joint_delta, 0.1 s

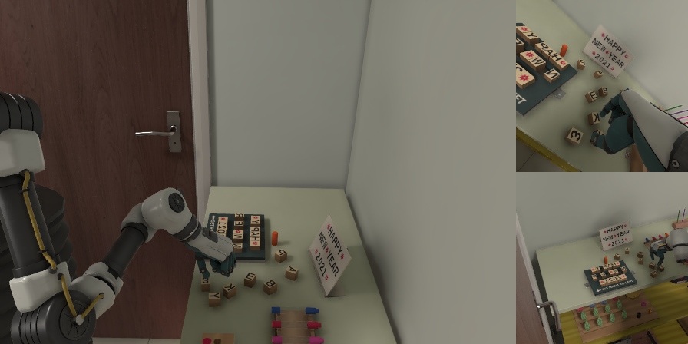R joints -23 28 124 -10 -85 71, 298 -401 887, 0 0 -100, 56 -83 0, 19, tips 15 23 124, 15 71 125, 6 43 74, -10 40 66, -22 39 59. Torso joints 426. Base. Camera -385 -855 1583, 79 41 -46, 47 -88 2

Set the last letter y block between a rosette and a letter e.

R416574526527540583501t500500500i500499500m500500500r500500500l500500500 B500500500
